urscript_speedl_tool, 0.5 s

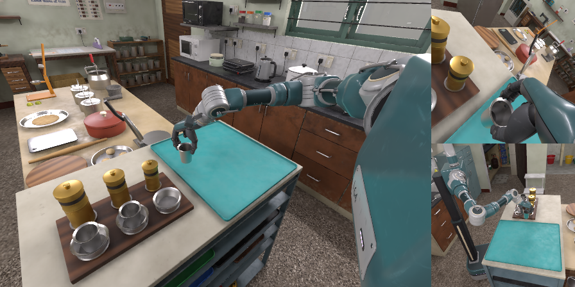R -89 422 591, 0 100 -1, -86 0 51, 41, tips 15 17 124, 24 73 125, 6 73 125, -10 42 56, -22 42 51. Base. Camera 559, 3 56 83, 100 -5 0

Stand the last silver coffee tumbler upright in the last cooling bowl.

speedl(in_tool([0.231, -0.062, -0.017, 0.00, -0.01, -0.45]), a=5)
rq_move(185)
set_thumb([0.000, 0.000, 0.000])
set_index([0.000, 0.000, 0.000])
set_middle([0.000, 0.000, 0.000])
set_ring([0.000, 0.000, 0.000])
set_little([0.000, 0.000, 0.000])
set_base([0.000, 0.000, 0.000])
